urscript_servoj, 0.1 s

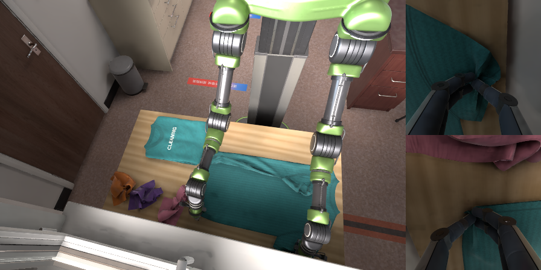R joints 7 25 69 7 -55 170, 687 -281 798, 0 0 -100, -100 -3 0, 0, tips 0 -4 145, 12 6 146, -12 8 147. L joints -1 42 41 10 -43 163, 765 199 798, 1 1 -100, 98 -21 1, 0, tips 0 5 145, 12 -5 146, -12 -7 146. Torso joints 615. Base. Camera 821 -90 2022, -41 -20 -89, -21 97 -11
servoj([0.1175, 0.4381, 1.2095, 0.1206, -0.9556, 2.9590]) # right
rq_move(255) # right
set_thumb([0.000, -0.004, 0.145]) # right
set_index([0.012, 0.006, 0.146]) # right
set_middle([-0.012, 0.008, 0.147]) # right
servoj([-0.0124, 0.7279, 0.7153, 0.1803, -0.7531, 2.8534]) # left
rq_move(255) # left
set_thumb([0.000, 0.005, 0.145]) # left
set_index([0.012, -0.005, 0.146]) # left
set_middle([-0.012, -0.007, 0.146]) # left
set_torso([0.615])
set_base([0.000, 0.000, 0.0000])

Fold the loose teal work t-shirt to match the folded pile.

servoj([0.1173, 0.4344, 1.2195, 0.1187, -0.9646, 2.9605]) # right
rq_move(254) # right
set_thumb([0.000, 0.027, 0.124]) # right
set_index([0.012, -0.017, 0.133]) # right
set_middle([-0.012, -0.017, 0.133]) # right
servoj([-0.0137, 0.7083, 0.7579, 0.1736, -0.7789, 2.8632]) # left
set_thumb([0.000, -0.024, 0.125]) # left
set_index([0.012, 0.018, 0.132]) # left
set_middle([-0.012, 0.017, 0.133]) # left
